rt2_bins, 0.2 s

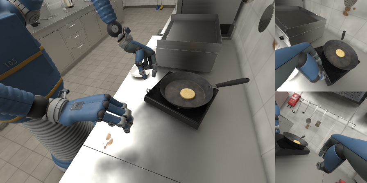R 773 -60 176, 59 17 -79, 76 23 61, 30, tips 26 46 198, 37 102 199, 8 103 199, -22 104 194. L 779 293 143, 35 -51 -79, -54 -80 28, 21, tips 26 -42 198, 28 -108 199, 11 -70 120, -18 -65 106. Camera 972 -291 640, -31 63 -72, 93 35 -10

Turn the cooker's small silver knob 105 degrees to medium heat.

0 128 128 128 128 128 128 205 128 128 128 128 128 128 128 128 128 128 128 128 116 126 116 104 133 152 220 128 128 128 128 128 128 128 128 128 128 128 128
